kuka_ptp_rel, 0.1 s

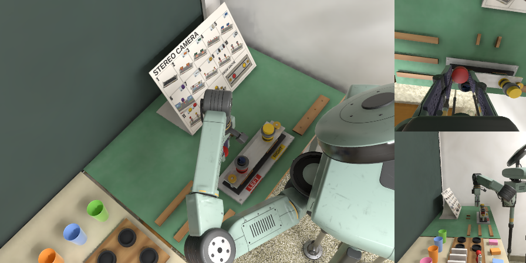R joints -63 109 55 130 53 102 113, 512 -46 990, 1 0 -100, -16 -99 0, 35. Torso joints 589. Base. Camera 244 468 2007, 30 -45 -84, -91 -40 -11

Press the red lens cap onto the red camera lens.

PTP_REL {A1 -0.59, A2 0.14, A3 -2.09, A4 2.20, A5 -2.04, A6 -0.41, A7 -2.12}
GRIP(27.2)
